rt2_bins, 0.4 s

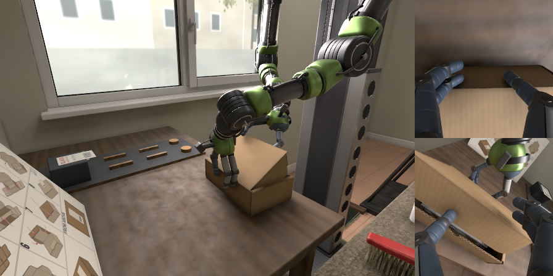R 395 11 148, 90 6 -44, 32 -77 55, 87, tips 0 -52 145, 12 51 147, -12 52 147. L 548 17 66, 0 0 -100, -21 -98 0, 62, tips 0 40 146, 12 -39 147, -12 -39 146. Base. Camera 926 488 410, -54 -77 -34, -82 57 -2

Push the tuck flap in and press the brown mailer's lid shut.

0 125 127 119 129 126 118 84 128 128 128 128 128 128 128 128 128 128 128 128 128 128 128 130 128 128 128 128 128 128 128 128 128 128 128 128
